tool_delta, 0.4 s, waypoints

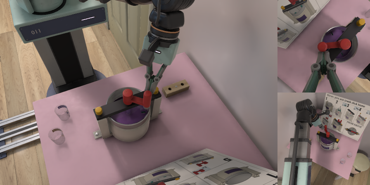R 43 455 315, -14 92 -36, -92 1 39, 0. Camera 1479, 2 84 55, 100 -3 0

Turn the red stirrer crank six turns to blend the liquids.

R537490515500500500501
